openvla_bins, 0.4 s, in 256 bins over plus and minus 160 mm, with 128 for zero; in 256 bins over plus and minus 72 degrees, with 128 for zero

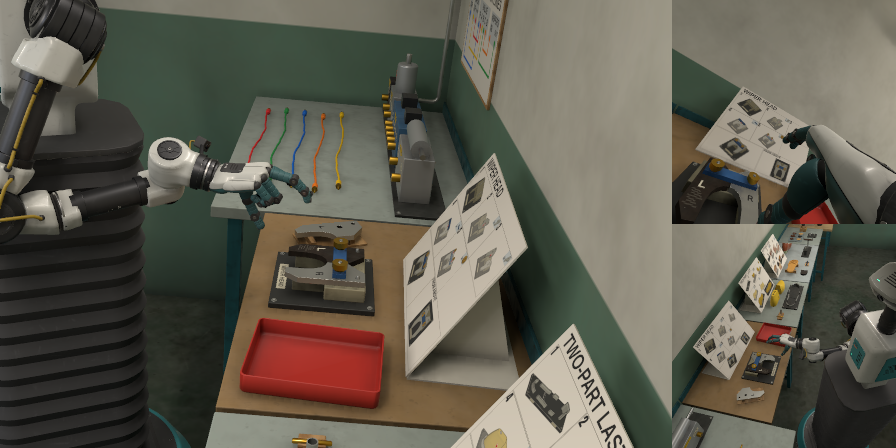R -99 -27 1429, 61 72 34, 78 -46 -42, 96, tips 15 -11 123, 24 104 125, 6 104 125, -10 40 66, -21 39 60. Base. Camera 764, 9 -90 -42

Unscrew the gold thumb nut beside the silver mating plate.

128 128 128 128 128 128 255 128 128 128 128 128 128 128 128 128 128 128 128 128 128 128 129 126 132
